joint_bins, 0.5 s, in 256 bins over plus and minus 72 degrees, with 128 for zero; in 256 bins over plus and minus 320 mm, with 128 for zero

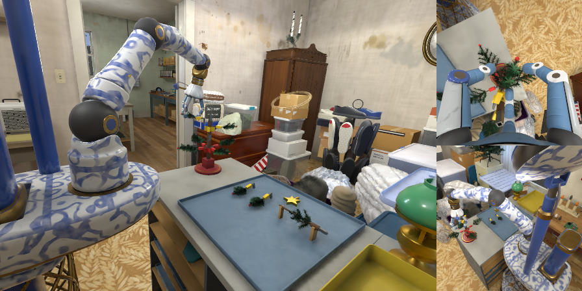R joints -35 37 -9 69 18 81 -14, 493 310 287, -19 15 -97, 79 61 -6, 56, tips 0 -35 146, 30 17 146, -32 19 146. Torso joints 578. Base. Camera 1 -619 456, 56 77 -29, 81 -58 5

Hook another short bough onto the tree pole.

128 136 129 115 129 132 130 74 128 128 128 128 128 128 128 128 128 128 128 128 128
